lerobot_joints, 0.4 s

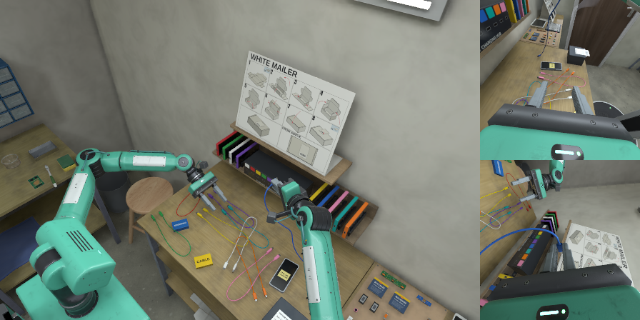R joints 105 52 -77 94 -50 46 -127, 655 -139 481, 37 88 -31, -3 34 94, 11. L joints 94 49 -94 98 144 -48 117, 608 90 238, 0 -88 -47, -100 0 -1, 51. Torso joints 526. Base. Camera 72 -541 1256, 52 50 -69, 69 -73 -1
{"right_j1.pos": 104.7, "right_j2.pos": 51.6, "right_j3.pos": -77.1, "right_j4.pos": 94.2, "right_j5.pos": -49.9, "right_j6.pos": 46.0, "right_j7.pos": -126.7, "right_grip.pos": 10, "left_j1.pos": 94.1, "left_j2.pos": 49.3, "left_j3.pos": -93.6, "left_j4.pos": 98.4, "left_j5.pos": 143.9, "left_j6.pos": -47.5, "left_j7.pos": 116.8, "left_grip.pos": 46, "t1.pos": 525.6, "forward.pos": 0.0, "left.pos": 0.0, "turn_left.pos": 0.0}

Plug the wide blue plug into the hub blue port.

{"right_j1.pos": 108.1, "right_j2.pos": 49.3, "right_j3.pos": -76.6, "right_j4.pos": 90.1, "right_j5.pos": -47.3, "right_j6.pos": 48.9, "right_j7.pos": -127.2, "right_grip.pos": 0, "left_j1.pos": 94.1, "left_j2.pos": 49.3, "left_j3.pos": -93.6, "left_j4.pos": 98.4, "left_j5.pos": 144.0, "left_j6.pos": -47.6, "left_j7.pos": 116.8, "left_grip.pos": 46, "t1.pos": 525.0, "forward.pos": 0.1, "left.pos": 0.0, "turn_left.pos": 0.0}
